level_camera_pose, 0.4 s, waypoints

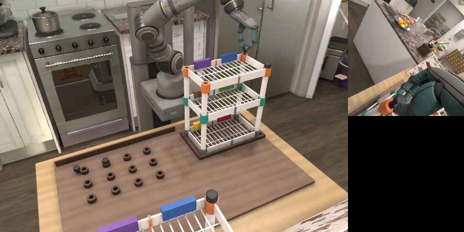R 228 350 895, 0 100 0, 67 0 -74, 12, tips 12 24 104, 20 49 106, 5 49 105. Base. Camera 663, -2 57 82, 100 3 0
R557588474500600500567500426012t500500500i500500500m500500500 B500500500

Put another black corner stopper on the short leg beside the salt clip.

R557589474500600500567500426000t502511497i498492497m500495498
